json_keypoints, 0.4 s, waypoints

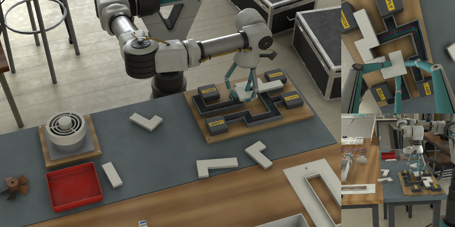R 370 165 71, -1 -1 -100, 68 -73 0, 36, tips 0 -24 200, 21 12 199, -21 12 199. Camera 1679 -414 1372, -69 17 -70, 27 96 -3
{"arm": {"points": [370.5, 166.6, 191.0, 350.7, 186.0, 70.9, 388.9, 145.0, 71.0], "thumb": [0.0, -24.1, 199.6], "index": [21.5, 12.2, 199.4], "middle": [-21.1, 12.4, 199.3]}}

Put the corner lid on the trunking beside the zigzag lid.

{"arm": {"points": [381.5, 253.4, 179.0, 366.6, 267.8, 59.0, 396.7, 239.2, 59.0], "thumb": [0.0, -18.8, 198.6], "index": [14.6, 7.8, 197.4], "middle": [-15.7, 8.6, 198.0]}}
